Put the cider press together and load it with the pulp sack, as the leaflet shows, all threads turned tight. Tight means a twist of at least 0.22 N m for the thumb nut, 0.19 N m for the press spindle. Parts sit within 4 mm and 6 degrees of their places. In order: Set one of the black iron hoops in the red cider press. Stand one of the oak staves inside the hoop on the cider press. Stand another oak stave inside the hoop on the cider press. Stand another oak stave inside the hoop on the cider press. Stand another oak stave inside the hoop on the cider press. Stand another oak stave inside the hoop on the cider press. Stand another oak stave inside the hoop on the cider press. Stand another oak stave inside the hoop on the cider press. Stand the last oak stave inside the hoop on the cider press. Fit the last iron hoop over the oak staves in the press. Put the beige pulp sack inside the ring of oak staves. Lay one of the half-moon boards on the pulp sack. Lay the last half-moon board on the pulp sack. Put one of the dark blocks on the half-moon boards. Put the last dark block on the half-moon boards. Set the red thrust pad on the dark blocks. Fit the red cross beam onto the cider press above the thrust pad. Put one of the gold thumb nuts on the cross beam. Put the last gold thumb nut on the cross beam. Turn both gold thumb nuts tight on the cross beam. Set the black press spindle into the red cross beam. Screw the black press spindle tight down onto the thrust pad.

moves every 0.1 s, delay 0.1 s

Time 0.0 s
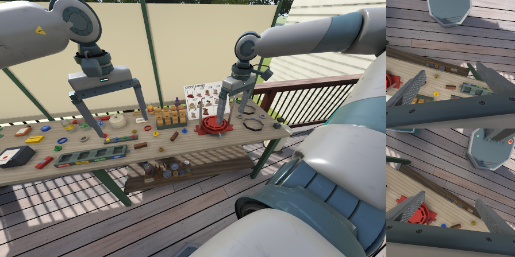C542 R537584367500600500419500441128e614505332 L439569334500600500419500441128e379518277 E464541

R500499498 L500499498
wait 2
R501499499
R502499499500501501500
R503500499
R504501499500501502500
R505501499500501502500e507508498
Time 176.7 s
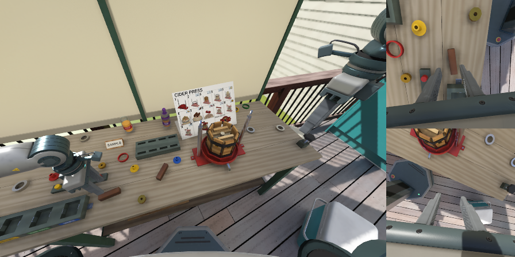C547 R589574324500600500586500551049e654531274 L397644303500600500541500409046e330556256 E499546

hold
hold
hold
hold
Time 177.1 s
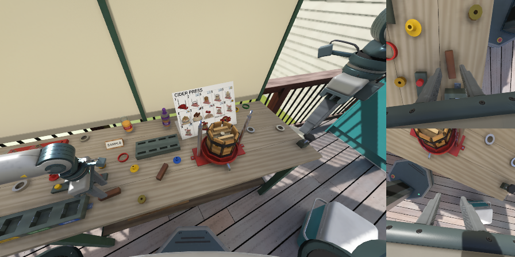C547 R589574324500600500586500551049e654531274 L398648302500600500541500409046e330558257 E499546

L500508498500501500500
L500518498500502500500
L499528498
L499533499
L500531499
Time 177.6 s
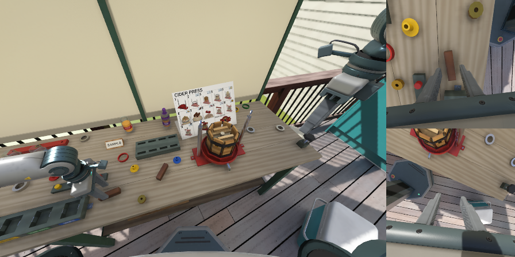C547 R589574324500600500586500551049e654531274 L398652302500600500540500408046e331559258 E499546

L500526499
L500516499
hold
hold
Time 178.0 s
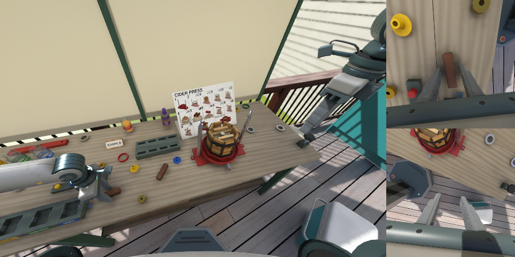C547 R589574324500600500586500551049e654531274 L398662302500600500540500408046e332562260 E499546

hold
hold
L500499499500500499460
L500499499500500500460
L500499499500500500460
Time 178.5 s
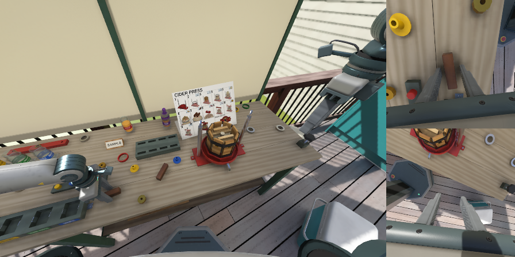C547 R589574324500600500586500551049e654531274 L398663302500600500540500408043e332562261 E499546

L501499499500500500490
L501494500500500500490
L501484500500500500490
L504467503500499500500
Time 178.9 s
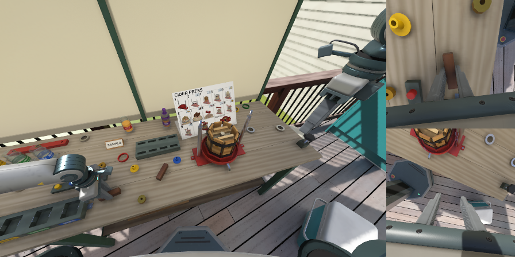C547 R589574324500600500586500551049e654531274 L398663302500600500540500408023e332562261 E499546

L509448506500496500500
L521438515500491500500e503484519
L535439525500486500500e511486544
L547445534499481500500e521486568
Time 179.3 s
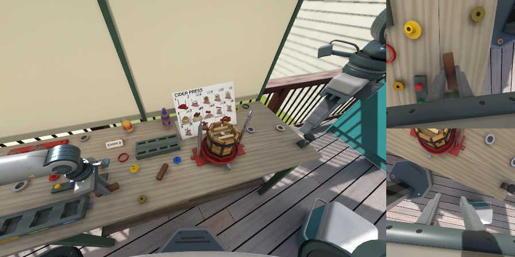C547 R589574324500600500586500551049e654531274 L400652303500600500542500409023e331559260 E499546

L555452540499478500500e529487580
L559455543500476500500e538485584
Re500501501 L561458543500476500500e543483581
L561458543500476500500e547480576
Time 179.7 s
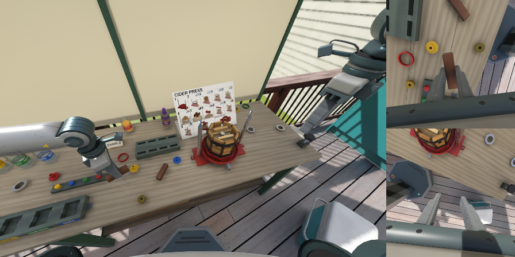C547 R589574324500600500586500551049e654531274 L416633316500600500563500422023e339554283 E499546

L561459543500475500500e551479571
L561458544501475499500e553475563
L561458544501475499500
L561459544501475499500
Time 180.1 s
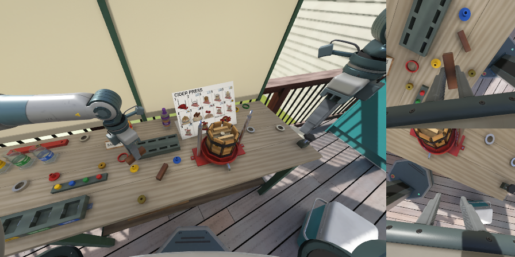C547 R589574324500600500586500551049e654531274 L436620330500600499581500442023e355548307 E499546

L561458544501475500500
L560459543500476500500
L560459543500476500500
L560459543501476500500
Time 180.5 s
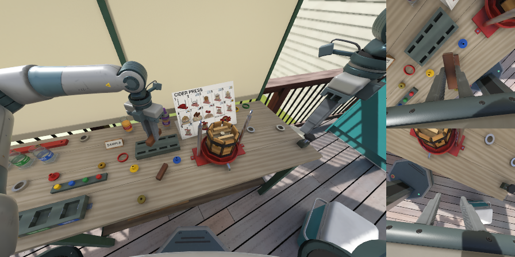C547 R589574324500600500586500551049e654531274 L456606345500600499594500467023e374539323 E499546

L560459543501475500500
L560458543501475499500e568472525
L560459543501475499500e568472520
L562460538501477499500
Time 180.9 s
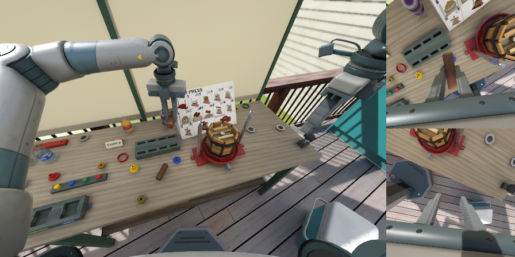C547 R589574324500600500586500551049e653531274 L475593359500600499600500494023e395530333 E499546

L567465530501479500500
L573471515501482500500
L577480498501487500500
L577494483502491500500
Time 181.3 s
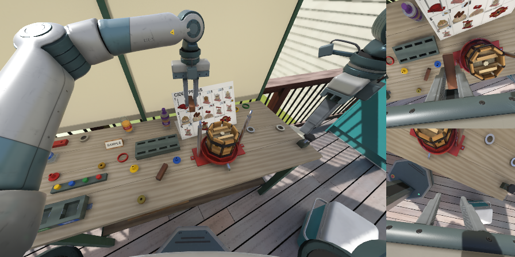C547 R589574324500600500586500551049e653531274 L497582369500600499598500518023e419522337 E499546

L573510473
L561531473501497499500
L544552478
L526566486
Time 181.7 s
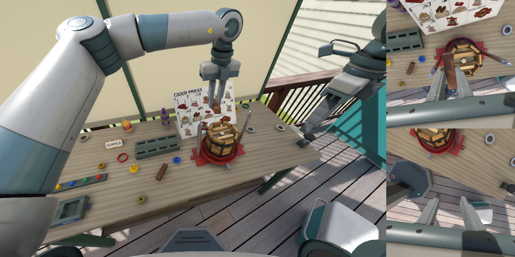C547 R589574324500600500586500551049e653531274 L520583363499600500597501526023e439521338 E499546

L512569493
L503560496
L500544497
L499527498
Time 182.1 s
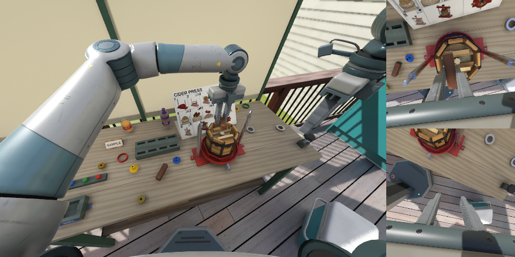C547 R589574324500600500586500551049e653531274 L527604360500600500596500527023e444533340 E499546

L499513498
hold
hold
hold
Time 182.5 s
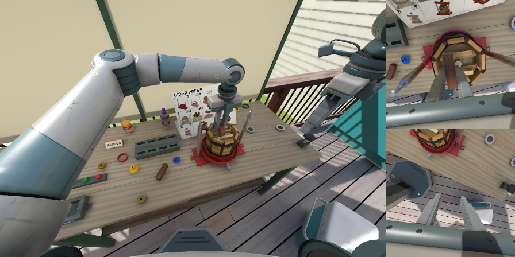C547 R589574324499600500586500551049e653531274 L527611360500600500596500527023e444537341 E499546

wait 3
L498498499
hold
hold
L499502499
L500507498
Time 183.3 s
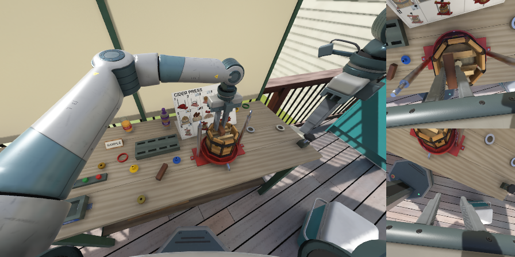C547 R589574324499600500586500551049e653531274 L527611360500600500596500527023e444537341 E499546

L500512498
L500515498
L499514499
L499512499
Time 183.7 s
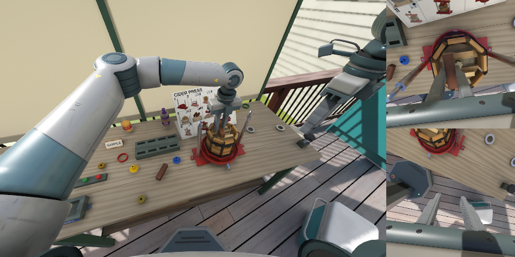C547 R589574324499600500586500551049e653531274 L527615360500600500596500527023e444539341 E499546

hold
hold
hold
hold
L499499499500500500511
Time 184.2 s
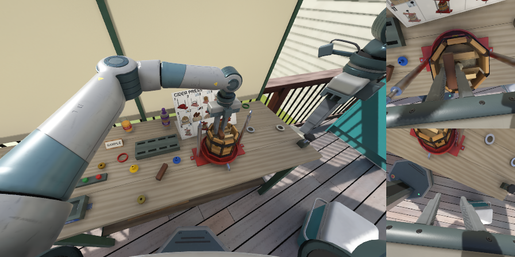C547 R589574324499600500586500551049e653531274 L527618360500600500596500527023e444541342 E499546

hold
hold
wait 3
L499493499
L499483499
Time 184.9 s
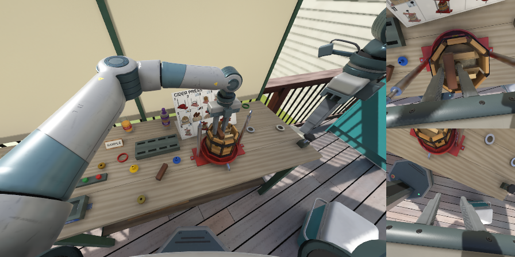C547 R589574324499600500586500551049e653531274 L527618360500600500596500527034e444541342 E499546

L499464498
L498444498
L493440487500503500503
L482454468500508500500
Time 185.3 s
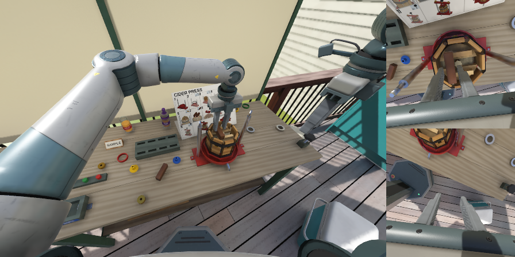C547 R589574324499600500586500551049e653531274 L527612360500600500596500527034e444536341 E499546

L472481448500514500500
L464506437500517500500
L457523435500519500503
L449532438499519500500
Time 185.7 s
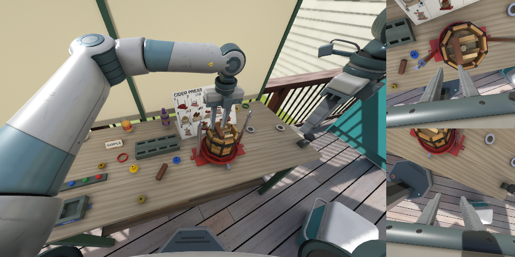C547 R589574324499600500586500551049e653531274 L521599347500600501599499515037e435528340 E499546

L440536448499519501500
L431537461499518501500
L424537475499517501503e430524491
L420535487499515500500e422523484
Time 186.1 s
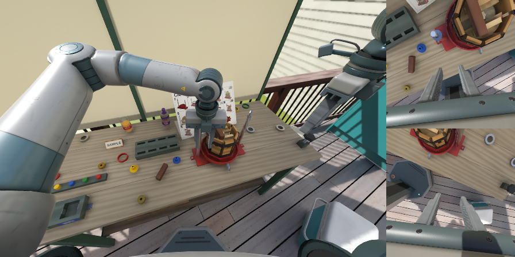C547 R589574324499600500586501551049e653531274 L503610331500600501600500494040e419534340 E499546

L418534495499514500500
L418533499499513500500
L420536501499513501503
L424540501500512501500e430527464
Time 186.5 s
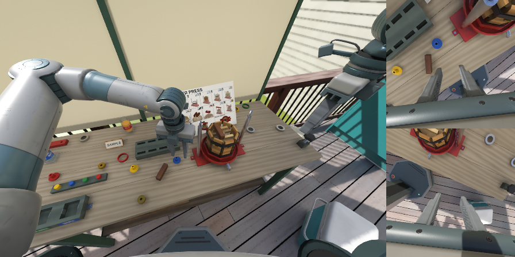C547 R589574324499600500586500551049e653531274 L478621328501600500598499478043e394541334 E499546

L438548501500510501500e445530469
Re499498502 L458556500e466534479
L478554499e486533490
L491544499
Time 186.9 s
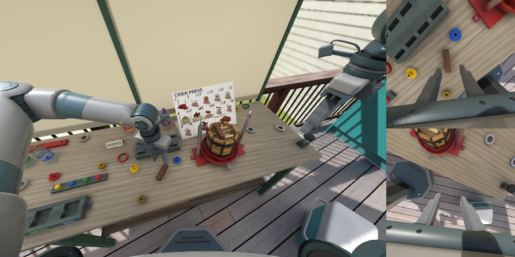C547 R589574324499600500586500551049e654531274 L457636329500600500594499467046e374551324 E499546

L498528499
L499514499
hold
hold
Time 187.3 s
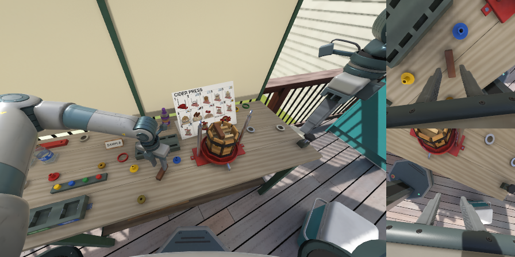C547 R589574324499600500586500551049e654531274 L455647329500600500594500466046e373558323 E499546

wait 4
L500500499
hold
L500500500
hold
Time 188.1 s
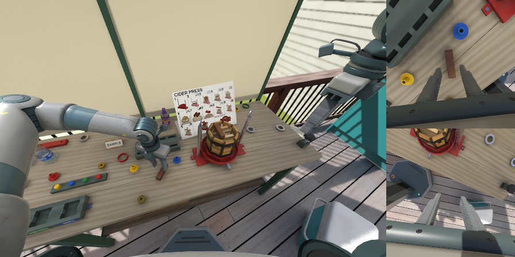C547 R589574324499600500586500551049e654531274 L455648329500600500594500466046e373558323 E499546

hold
hold
L499508498
L499518498500501500500
L499529498
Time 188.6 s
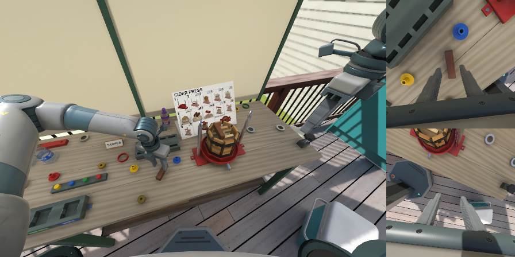C547 R589574324499600500586500551049e654531274 L455648329500600500594500466046e373559323 E499546

L499534499
L499531499
L499526499
L500516499
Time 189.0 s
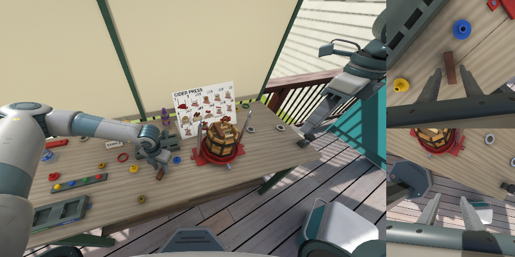C547 R589574324499600500586500551049e654531274 L455658329500600499594500465046e374565323 E499546

hold
hold
hold
hold
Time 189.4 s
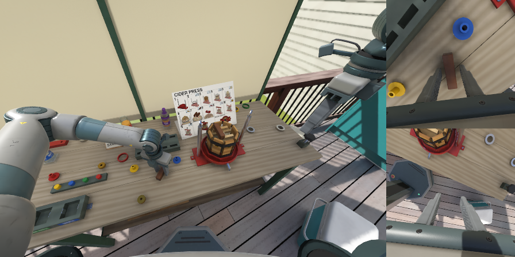C547 R589574324499600500586500551049e654531274 L455662329500600500594500465046e375568323 E499546

L499499499500500500460
L499499499500500500460
L499499499500500500473
hold
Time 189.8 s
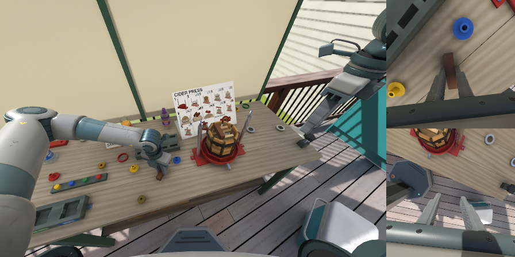C547 R589574324499600500586500551049e654531274 L455662329500600500594500465023e375568323 E499546

L499494499
L499485499e499489501
L505470499501499499500e502480504
L515453499501497499500e510471510
L529442498500494500500e521468518
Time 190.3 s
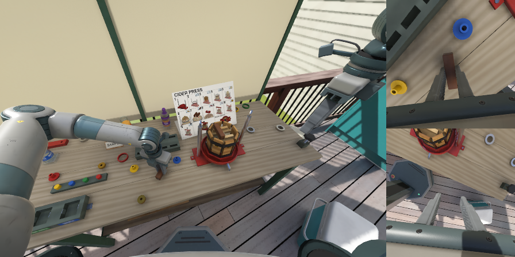C547 R589574324500600500586500551049e654531274 L455659329500600500594500466023e375566323 E499546

L542439498500491500500e536466525
L552441496499488500500
L557443496499487500500
L559443496499487500500
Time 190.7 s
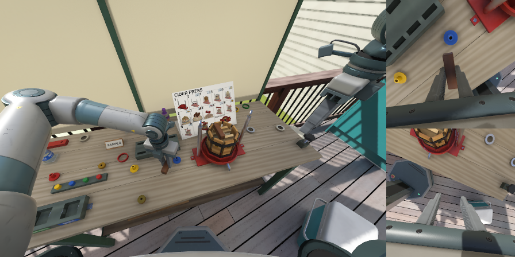C547 R589574324500600500586500551049e654531274 L467641329500600500597500474023e384555330 E499546

L560443496500487500500
L560443497500487500500e561462519
L560444498500487500500
L561447503500487499500
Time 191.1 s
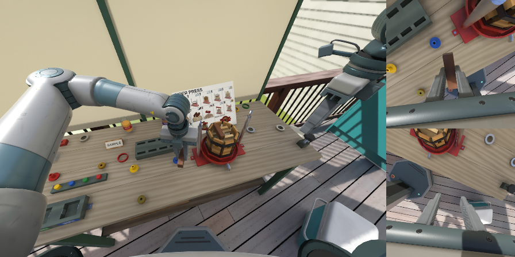C547 R589574324500600500586500551049e653531274 L483625328500600500599500487023e403545337 E499546

L562451510500486499500
L563458521500486499500
L563466532500486500500
L561476543501487500500
